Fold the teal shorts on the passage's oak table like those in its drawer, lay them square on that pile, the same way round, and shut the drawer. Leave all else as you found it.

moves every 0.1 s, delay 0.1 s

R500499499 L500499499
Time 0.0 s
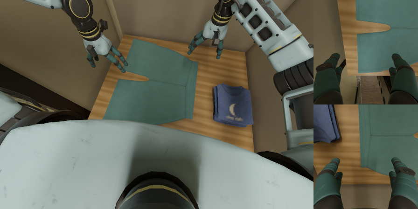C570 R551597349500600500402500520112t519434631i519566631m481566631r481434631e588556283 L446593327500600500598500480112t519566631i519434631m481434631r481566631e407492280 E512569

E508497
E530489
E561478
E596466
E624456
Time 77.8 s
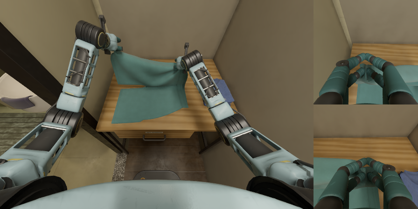C556 R534603393500562578600500500000t519497630i519506632m481509628r481493628e564592283 L444574391500558582600500500000t519503631i519494632m481492628r481508628e419584287 E500555

R508498514 L508498514 B488506500
R507499513 L507499513 B489506500
R507500512 L508499512 B489505500
R507499511 L507499511 B490505500
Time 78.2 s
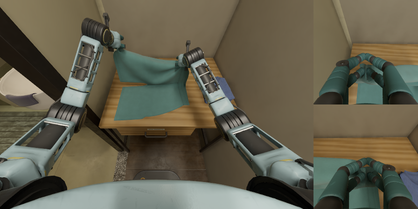C556 R537602398500562578600500500000t519497630i519506632m481509628r481493628e562588286 L446574396501558582600500500000t519503631i519494632m481492628r481508628e423581289 E500555

R506498510 L506499509 B491504500
R506498509 L506498508 B492504500
R505499508 L505499508 B493504500
R505499506 L504498507 B494504500
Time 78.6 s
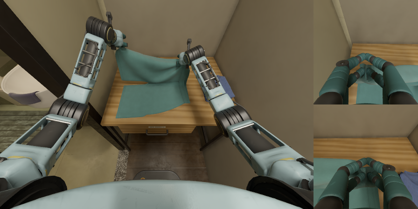C556 R538602402500562578600500500000t519497630i519506632m481509628r481493628e562586288 L448573400500557582600500500000t519503631i519494632m481492628r481508628e425579291 E500555

R504499505 L503499506 B495503500
R503499504 L502499504 B495502500
R503499502 L502499502
R502499501 L502498501 B498501500
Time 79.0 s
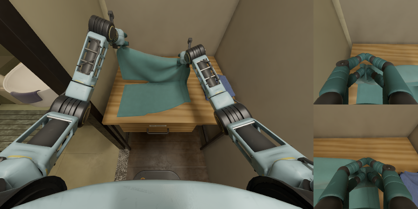C556 R540602404500562578600500500000t519497630i519506632m481509628r481493628e561584289 L449573402501557582600500500000t519503631i519494632m481492628r481508628e427577292 E500555

hold
hold
hold
hold
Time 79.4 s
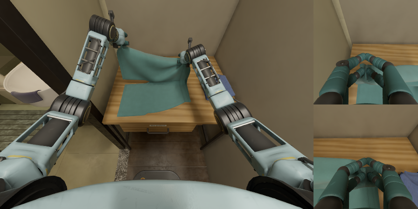C556 R540603404500562578600500499000t519497630i519506632m481509628r481493628e561584289 L450573402500557582600500500000t519503631i519494632m481492628r481508628e427577292 E500555

hold
hold
hold
R500499496 L500500496
R499499493 L499500493
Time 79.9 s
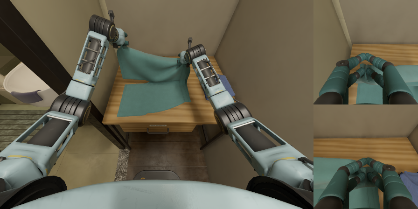C556 R540602404500562578600500500000t519497630i519506632m481509628r481493628e561584289 L450573402501557582600500500000t519503631i519494632m481492628r481508628e427577292 E500555

R500499492501500500500 L499501491501501500500
R500500493 L499502491502501500500
R501501494502500500500 L499503491
R500501494503499500500 L500504491503500500500
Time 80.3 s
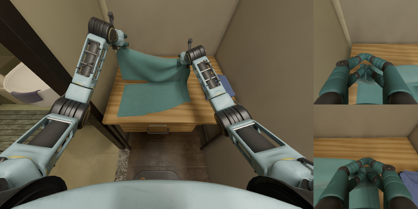C556 R539603403500561579600500500000t519497630i519506632m481509628r481493628e562586287 L449574400501556583600500499000t519503631i519494632m481492628r481508628e425580291 E500555

R500502493503499500500 L500505489503501500500
R500503492503499500500 L500507488504501500500
R500503491503499500500 L500507486504501500500
R500504490504499500500 L500508485505501500500
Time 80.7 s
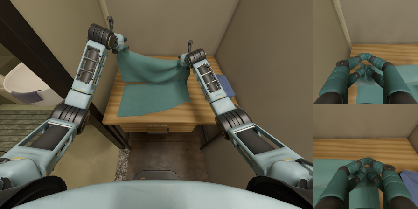C556 R539604401499558581600500501000t519497630i519506632m481509628r481493628e564589285 L449576396502553585600500498000t519503631i519494632m481492628r481508628e423585287 E500555

R500504490505499500500 L500509483505501500500
R501505489505499500500 L500510482505501500500
R501505489505499500500 L500511481505501500500
R500505488505498500500 L500512481506502500500
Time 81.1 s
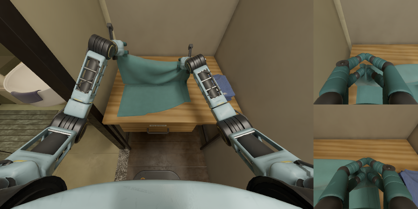C556 R539605398498554584600500502000t519497630i519506632m481509628r481493628e566594281 L449580391503547588600500497000t519503631i519494632m481492628r481508628e420591282 E500555

R500505488505498500500 L500513480506502500500
R500506487505498500500 L500513479507502500500
R500506487506498500500 L500514478507502500500e488517476
R500507486506498500500 L500515478507502500500e487516475
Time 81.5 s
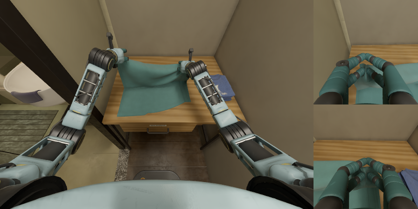C556 R539607394497549587600500504000t519497630i519506632m481509628r481492628e568598276 L449584385505541591600500495000t519503631i519494632m481492628r481508628e417598274 E500555

R501507486506498500500 L500516478507502500500
R501508486506498501500 L500516477507502500500
R501509486506498501500 L500517477507502499500
R500509486507498501500 L500517476507502499500
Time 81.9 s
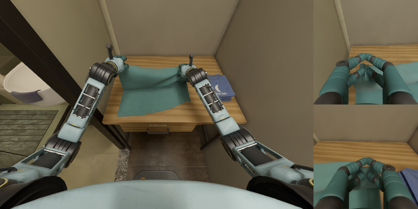C556 R540610390494543590600500506000t519497630i519506632m481509628r481492628e570602270 L449589378507533594600500492000t519503631i519494632m481492628r481508628e413603264 E500555

R500509486507498500500 L500518477507502499500
R500509486507499500500e506509483 L500519476507502500500
R500509486506499500500r500537469e506508483 L500519477508501500500
R500509486506498501500 L499520477508501500500
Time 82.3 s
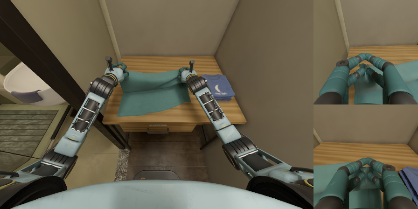C556 R539613386493536593600500508000t519497630i519506632m481509628r481492628e572606264 L449595370509525596600500490000t519503631i519494632m481492628r481508628e411608253 E500555

R500510486506498501500 L500520477507501499500
R501510486506498501500 L500520477507502499500
R501510486506498500500 L500520478507502499500
R501510487506498500500 L500521479507502499500e505506468
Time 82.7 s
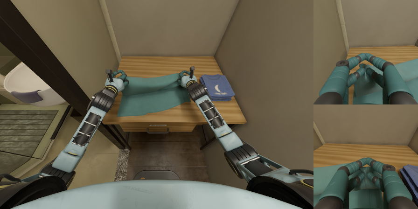C556 R539616382490529595599500510000t519497630i519506632m481509628r481492628e573609258 L449602363511517598599500489000t519503631i519494632m481492628r481508628e412611242 E500555

R500510487506498500500 L500520479507502500500
R500510488506499501500 L500520480506501500500
R500510488505499501500 L499519481506501499500
R501510489505499501500 L500519482506501499500
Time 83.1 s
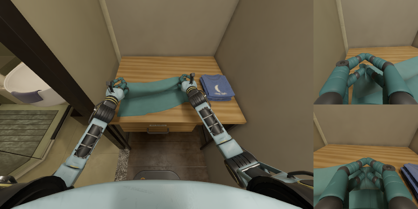C556 R539620378489523597599500512000t519497630i519506632m481509628r481492628e572611253 L449609357513510599599500487000t519503631i519494632m481492628r481508628e415613231 E500555

R500509489505499500500 L499518483506501499500
R500509490504499500500 L500517484505501500500
R500508491504499500500t500530477 L500515485505501500500
R500507492504499500500 L500514486504501500500
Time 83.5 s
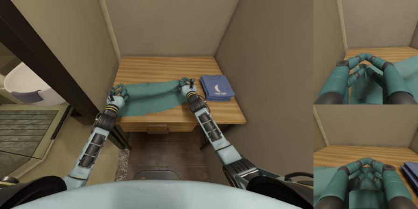C555 R539623375487518597599500513000t519497630i519506632m481509628r481492628e570613248 L449615352515504599599500485000t519503631i519494632m481492628r481508628e421615223 E500555

R500507493503499501500 L500513488504501499500
R501505493503499500500 L499511489
R500505494 L500509491503500499500
R500504495502500500500 L500507492502500500500
